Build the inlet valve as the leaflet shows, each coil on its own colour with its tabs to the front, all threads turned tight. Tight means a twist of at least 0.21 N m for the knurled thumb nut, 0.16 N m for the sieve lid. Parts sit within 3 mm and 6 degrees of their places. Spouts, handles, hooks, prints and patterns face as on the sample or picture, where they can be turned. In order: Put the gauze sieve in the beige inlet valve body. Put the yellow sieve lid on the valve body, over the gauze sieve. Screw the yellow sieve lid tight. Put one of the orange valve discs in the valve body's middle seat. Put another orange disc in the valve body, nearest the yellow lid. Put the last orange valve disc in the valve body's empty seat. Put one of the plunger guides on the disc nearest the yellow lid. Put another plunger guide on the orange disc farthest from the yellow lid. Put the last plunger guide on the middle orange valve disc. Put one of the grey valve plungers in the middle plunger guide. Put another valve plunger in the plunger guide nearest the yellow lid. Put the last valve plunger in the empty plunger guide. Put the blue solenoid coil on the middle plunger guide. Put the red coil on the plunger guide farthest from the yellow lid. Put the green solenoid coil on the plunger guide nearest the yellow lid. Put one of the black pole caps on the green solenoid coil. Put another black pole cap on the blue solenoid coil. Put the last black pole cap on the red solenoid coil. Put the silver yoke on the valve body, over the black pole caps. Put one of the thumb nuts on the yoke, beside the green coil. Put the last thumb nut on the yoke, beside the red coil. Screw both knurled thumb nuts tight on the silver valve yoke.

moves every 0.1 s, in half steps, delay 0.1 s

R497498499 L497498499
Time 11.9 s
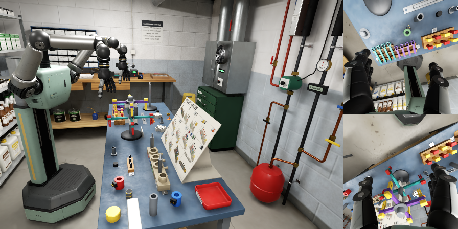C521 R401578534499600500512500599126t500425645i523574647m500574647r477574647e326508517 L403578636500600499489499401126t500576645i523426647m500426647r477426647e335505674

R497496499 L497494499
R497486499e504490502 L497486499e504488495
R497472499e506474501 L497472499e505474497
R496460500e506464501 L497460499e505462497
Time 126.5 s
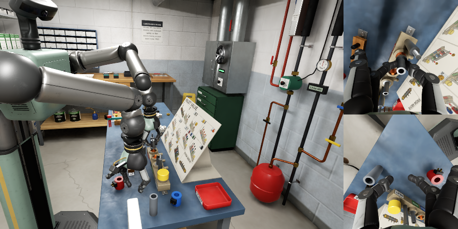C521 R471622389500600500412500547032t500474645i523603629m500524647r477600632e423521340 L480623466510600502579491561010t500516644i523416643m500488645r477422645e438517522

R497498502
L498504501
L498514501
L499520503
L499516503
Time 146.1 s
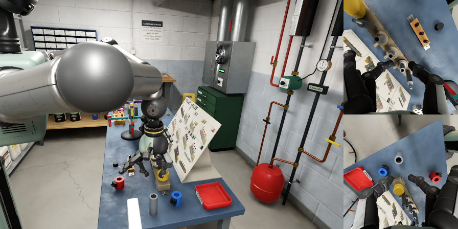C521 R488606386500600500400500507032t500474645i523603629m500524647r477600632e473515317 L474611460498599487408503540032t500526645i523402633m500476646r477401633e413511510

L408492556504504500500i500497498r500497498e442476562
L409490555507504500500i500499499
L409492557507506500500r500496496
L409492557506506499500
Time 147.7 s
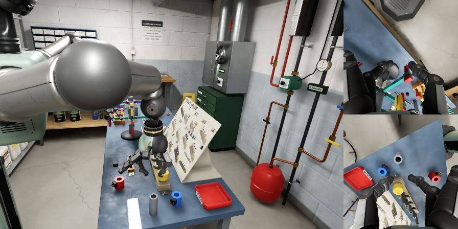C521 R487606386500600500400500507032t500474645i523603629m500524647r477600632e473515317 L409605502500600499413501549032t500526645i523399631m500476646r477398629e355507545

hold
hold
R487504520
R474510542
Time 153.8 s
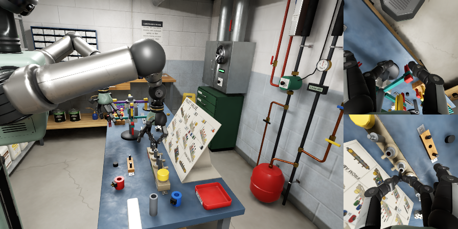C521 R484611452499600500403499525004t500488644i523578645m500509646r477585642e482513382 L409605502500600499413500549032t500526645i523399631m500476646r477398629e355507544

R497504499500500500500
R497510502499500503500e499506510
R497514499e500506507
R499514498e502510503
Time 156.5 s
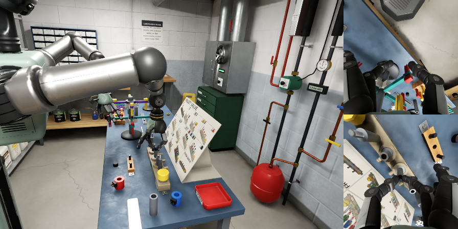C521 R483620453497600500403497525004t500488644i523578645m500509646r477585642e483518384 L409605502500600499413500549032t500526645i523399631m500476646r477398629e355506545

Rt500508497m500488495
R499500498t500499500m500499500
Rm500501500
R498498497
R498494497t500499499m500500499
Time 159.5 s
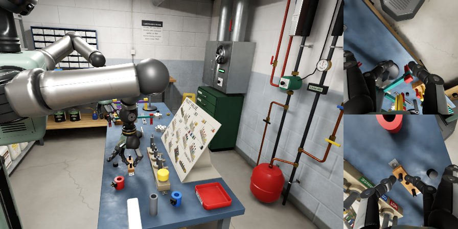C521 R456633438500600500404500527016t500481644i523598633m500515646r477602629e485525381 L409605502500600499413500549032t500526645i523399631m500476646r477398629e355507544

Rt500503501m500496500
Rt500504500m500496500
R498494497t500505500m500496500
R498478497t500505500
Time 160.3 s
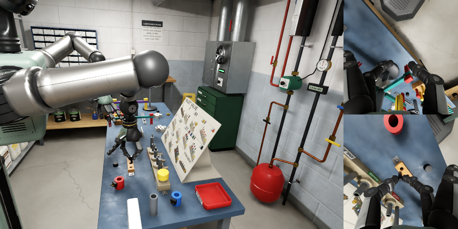C521 R458622438500600500404500529004t500487644i523598633m500509645r477600631e485520378 L409605502500600499413500549032t500526645i523399631m500476646r477398629e355507544

R586446498500522500500t500518491i500494505m500471483r500494505e497468462
R600458498501522502500t500519490i500493505m500471482r500494505e497478469
R602466500501520502500r500493505e499490479
R582490498500516500500i500496503r500493504e501502494
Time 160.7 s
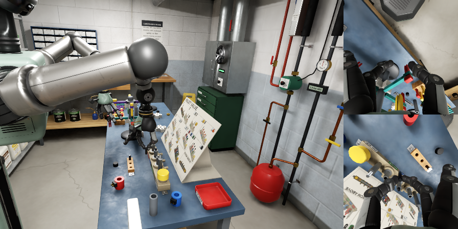C521 R476611438499600501410499544003t500488644i523591638m500509645r477594637e484513369 L409605502500600499413500549032t500526645i523399631m500476646r477398629e355507544

R558508499499510498500i500495503m500470482r500494504
R528510499t500519490r500494504
R508502497i500498501r500493504
R498498497502500499500i500498501r500497502
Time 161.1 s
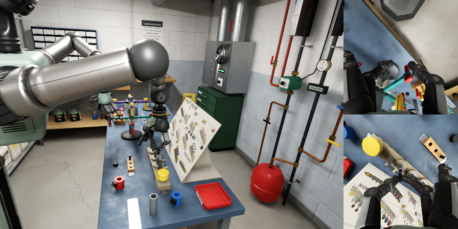C521 R488611438499600500413499549003t500488644i523586642m500509645r477585642e484513368 L409605502500600499413500549032t500526645i523399631m500476646r477398629e355507545

hold
Ri500497501r500499500
R499500498r500500499
R500506500499500503500i500497501
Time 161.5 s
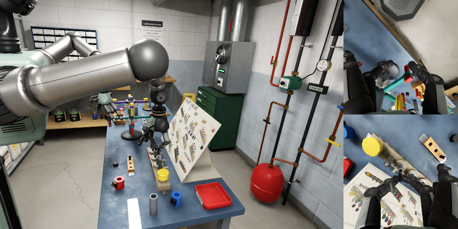C521 R487611438499600501413499549003t500488644i523583643m500509645r477582643e484513368 L409605502500600499413500549032t500526645i523399631m500476646r477398629e355507545

R498510501500500507500i500496502r500498501
R498510501i500495502r500495502
R499508498
R498506497
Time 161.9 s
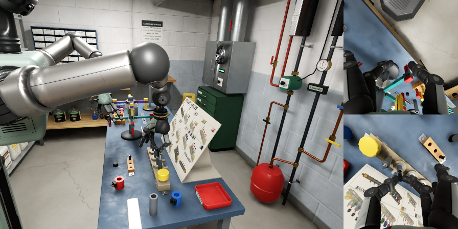C521 R487614438496600501413496549003t500488644i523579645m500509645r477580644e485515369 L409605502500600499413500549032t500526645i523399631m500476646r477398629e355507544

R499504498
R499504498
R499504498
hold
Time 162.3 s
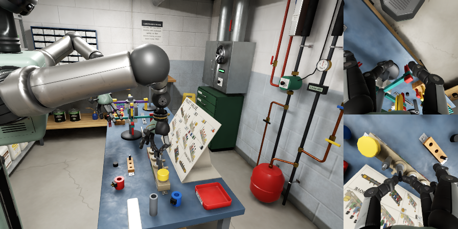C521 R487615438496600501413496549003t500488644i523577645m500509645r477578645e485516369 L409605502500600499413500549032t500526645i523399631m500476646r477398629e355507544

hold
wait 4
R499506498
R499512498
R498516497
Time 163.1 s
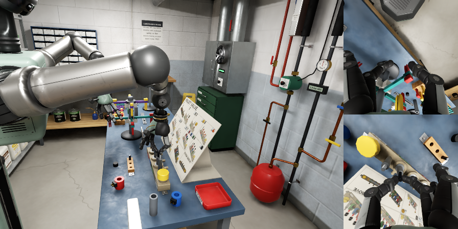C521 R487617438496600501413496549003t500488644i523577645m500509645r477578645e485517369 L409605502500600499413500549032t500526645i523399631m500476646r477398629e355507545

R498516497
R499512498
R499508498
hold
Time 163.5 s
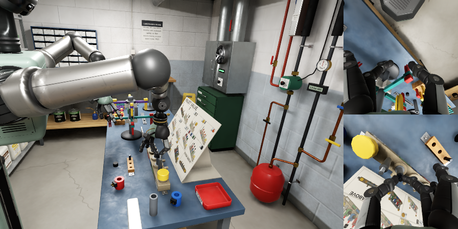C521 R487620438496600501413496549003t500488644i523577645m500509645r477578645e486519370 L409605502500600499413500549032t500526645i523399631m500476646r477398629e355507545

hold
hold
R499500498t500510495m500484492 L513504483
Rt500501500m500499500 L530510465
Rt500499500m500501500 L549516446
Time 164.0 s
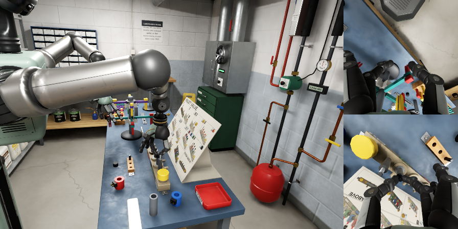C521 R487620439496600501413496549004t500487644i523577645m500509645r477578645e486519370 L411606500500600499413501549032t500526645i523399631m500476646r477398629e361506543

L559520432e606488462
R498494497t500499499m500500499 L562522426502500499500
R498486497 L562522426
R498470497500496500500t500495500i500502499m500504500r500502499 L562520426
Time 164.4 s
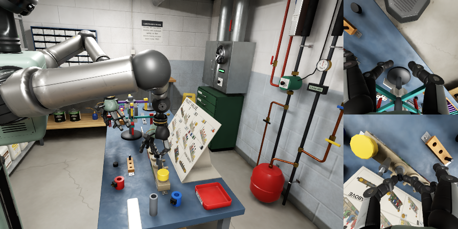C521 R487619438496600501413496549008t500486644i523577645m500511646r477578645e486518369 L425611485500600500413500549032t500526645i523399631m500476646r477398629e385505533

R499456494500486500500t500489500i500512494m500511500r500512494 L563522427
R508446479500464500500t500486501i500517491m500515501r500517491e489460483 L565522426e587516439
R517448459499444498500t500486501i500514492m500515501r500514492 L563522427e577516435
R521472447499432498500t500487501i500513491m500513501r500513491 L564522425e572518434
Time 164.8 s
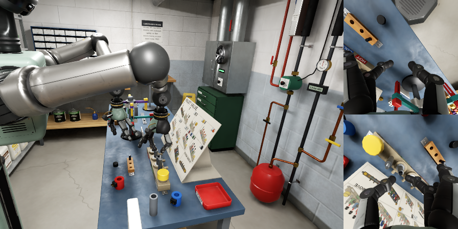C521 R488612436496600500407496537024t500478644i523587641m500520646r477588640e484513367 L437616471500600500412500548032t500526645i523399631m500476646r477398629e400507524

R521502444499428498500t500487500i500510492m500512500r500509493 L561520428
R522514448499426498500t500489500m500511500r500507494 L553518441
R518514458500426500500i500505496m500507500 L537514458
R514514463499426498500r500502498 L517506478
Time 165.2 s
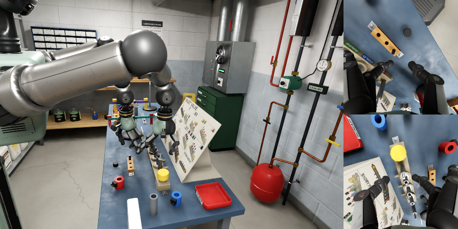C521 R494610425498600499401497484053t500464645i523600631m500535647r477601631e483509358 L451620456500600500413500548032t500526645i523399631m500476646r477398629e414512509

R513512464501426497500r500504497e496492482
R513510464502426499500e497498476
R513510464500426500500r500503497e502516470
R516514462499424498500r500501499
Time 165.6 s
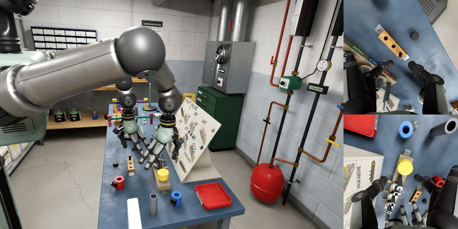C521 R498613415499600499430498428060t500460645i523603629m500538647r477602629e483509350 L453621453500600500413500549032t500526645i523399631m500476646r477398629e416513506

R516514462501424497500e501518468
R517514459500426500500e501522464
R518516453500424500500e499522461
R523518446500426500500e497528454
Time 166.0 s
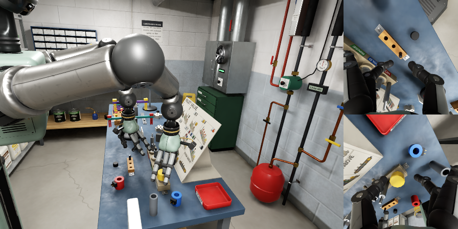C521 R502617406500600499480499402060t500460645i523603629m500538647r477603629e482513341 L453622453500600500413500549032t500526645i523399631m500476646r477398629e416513506

R524524440500428500500e496528455
R521534447500438500500e497534462
R516538462500456500500e501538476
R507524481500476500500e502522492
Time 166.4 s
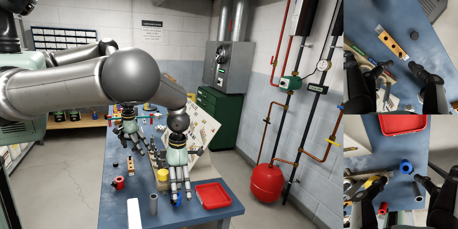C521 R507623394500600500529500404061t500460645i523603629m500538647r477603629e482520332 L453621453500600500413500549032t500526645i523399631m500476646r477398629e416513506

hold
hold
R496498500
L497502499t500499500i500498498m500501500
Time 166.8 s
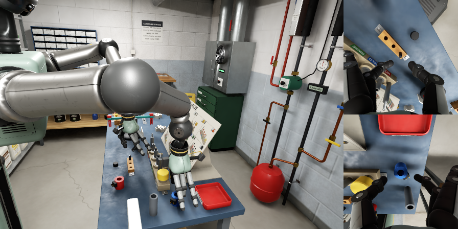C521 R508626393500600500536500407061t500460645i523603629m500538647r477603629e481521332 L453621453500600500413500549032t500526645i523399631m500476646r477398629e416513507

R497498499 L500516500t500496500m500504500
L500532500
L498542501t500496500m500504500
L498540501500502500500t500496500m500504500e512524493
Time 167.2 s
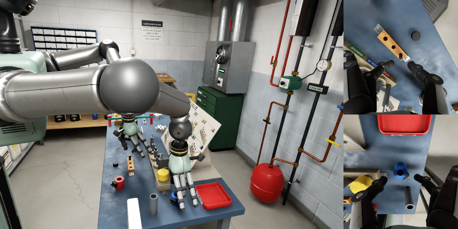C521 R508626392500600500536500407061t500460645i523603629m500538647r477603629e481521331 L454625453500600500412500548027t500524645i523400632m500479646r477398629e417516506

L497530499t500496500m500504500e509516492
L497520499t500496500m500504500
Lt500496500m500504500
L498502501t500496500m500504500
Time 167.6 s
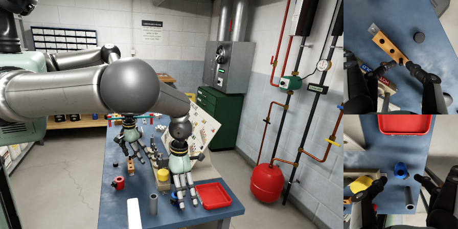C521 R508626393500600500536500407061t500460645i523603629m500538647r477603629e481521331 L454632453500600500413500549019t500520644i523400632m500483646r477398629e419520505

Lt500496500m500504500
Lt500496500m500504500
Lt500496500m500504500
L496494500t500496500
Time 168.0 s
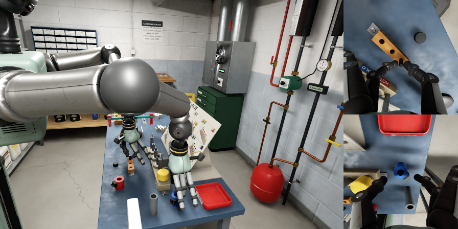C521 R508626393500600500536500407061t500460645i523603629m500538647r477603629e481521331 L454633453500600500413500549010t500515644i523400632m500487646r477398629e419520505

L496476500t500496498m500507497r500500501
L498454501t500486493i500501500m500522488r500504503
L505434504t500478488i500504503m500534478r500506505
L516422511t500479489i500506505m500532480r500506505e482450502
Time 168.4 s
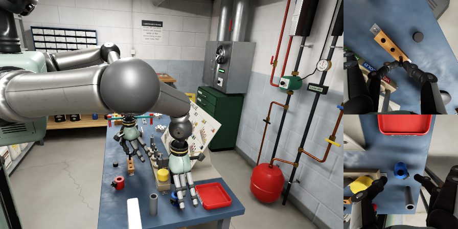C521 R508626393500600500536500407061t500460645i523603629m500538647r477603629e481521331 L454626453500600500413500549004t500512644i523402633m500490645r477400631e417515506

L544430524500502500500t500479489i500505504m500533480r500506505e486456497
L572444540i500503502r500506505e495472492
L585458546497502499500i500503502r500507505e505486482
L588468546499504498500r500507504e512494474
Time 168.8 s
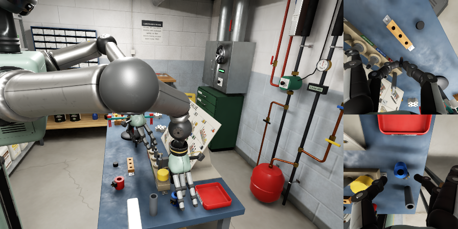C521 R508626393500600500536500407061t500460645i523603629m500538647r477603629e481521331 L464613458500600500413500550003t500512643i523408638m500491645r477406636e415508505

L571488538i500503502m500532480r500507504e516506473
L548504527t500480490m500531481r500507504e518516477
L523508514r500507504e511514488
Lr500507504e506506494
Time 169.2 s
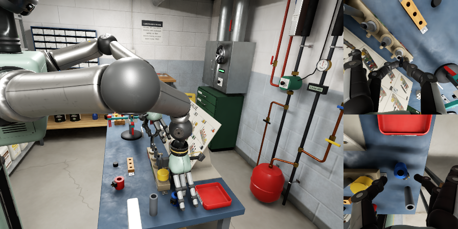C521 R508626393500600500536500407061t500460645i523603629m500538647r477603629e481521331 L481611467501600500414501552003t500512643i523412641m500491645r477415641e418509500

hold
Lt500481490m500530482r500504502
hold
hold
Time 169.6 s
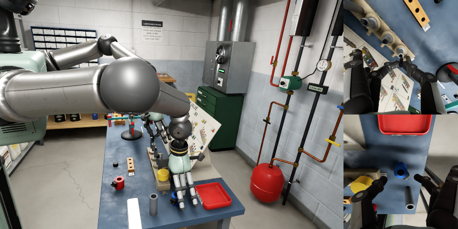C521 R508626393500600500536500407061t500460645i523603629m500538647r477603629e481521331 L481611467501600500414501552003t500512643i523412641m500491645r477421645e418509500

L498506501495500496500
L498512501491500494500
L497512502
L497508502
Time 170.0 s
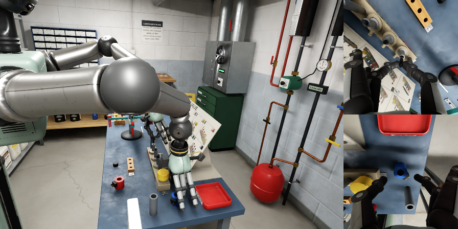C521 R508626393500600500536500407061t500460645i523603629m500538647r477603629e481521331 L481613467504600496414505551003t500512643i523412641m500491645r477422645e417510503

L497506499
L497506499
L496506500
L496504500
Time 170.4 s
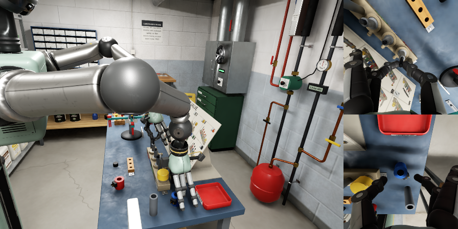C521 R508626392500600500536500407061t500460645i523603629m500538647r477603629e481521331 L481615467504600496414505551003t500512643i523412641m500491645r477422645e418511503

hold
hold
hold
L498504501
L498512501
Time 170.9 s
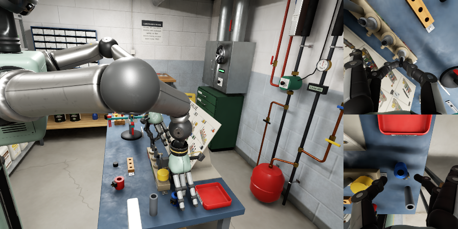C521 R508626393500600500536500407061t500460645i523603629m500538647r477603629e481521331 L481615467504600496414505551003t500512643i523412641m500491645r477422645e418512503

L496516500
L496514500
L498512501
L498508501
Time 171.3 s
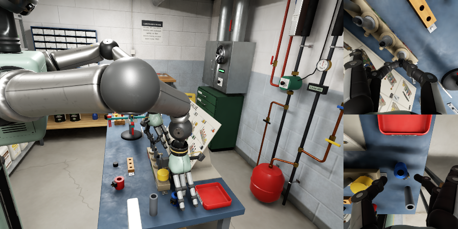C521 R508626393500600500536500407061t500460645i523603629m500538647r477603629e481521331 L481619467504600496414505551003t500512643i523412641m500491645r477422645e418514504

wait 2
L496498500
hold
R497502502t500502500m500498500 Lt500485493m500524487
R498516501t500505500m500495500 L497500499t500495498m500509497
